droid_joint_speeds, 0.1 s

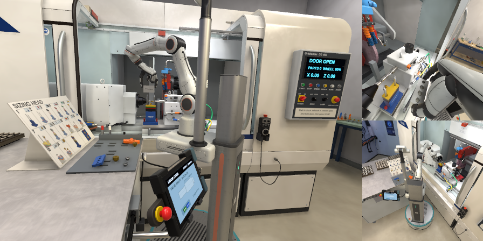R joints 6 17 79 -80 121 96, 580 -222 1257, 22 -23 -95, -75 -67 -1, 56, tips 22 13 177, 22 118 178, 9 64 89, -14 61 80, -31 60 72. Torso joints 582. Base. Camera -393 911 1273, 49 -85 -20, -86 -51 4

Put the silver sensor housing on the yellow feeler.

[0.28, 0.52, -0.69, -0.09, 0.06, -0.26, 0.70, 0.000, 0.000, 0.000, 0.000, 0.000, 0.000, 0.000, 0.000, 0.000, 0.000, 0.000, 0.000, 0.000, 0.000, 0.000, 0.000, 0.000, 0.000, 0.00]
